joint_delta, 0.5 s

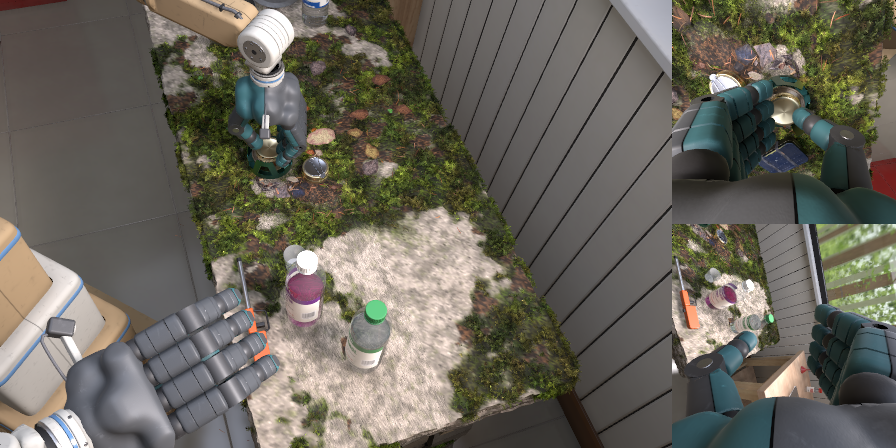R joints 23 8 98 67 -77 -28, 580 -2 364, 32 88 -34, 47 16 87, 79, tips 0 -54 181, 43 51 184, 14 51 184, -14 51 184, -43 51 184. L joints -5 42 94 42 -88 30, 352 496 68, 0 0 -100, -88 -47 0, 25, tips 0 26 180, 43 -25 183, 14 -25 183, -14 -25 183, -43 -25 183. Torso joints 689. Camera 781 -204 1094, -19 49 -85, 89 45 7

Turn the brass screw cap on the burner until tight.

R499501501501500500501t500499500i500500500m500501500r500500500l500500500 L501496498494500889504t500503501i500499500m500499500r500499500l500499500
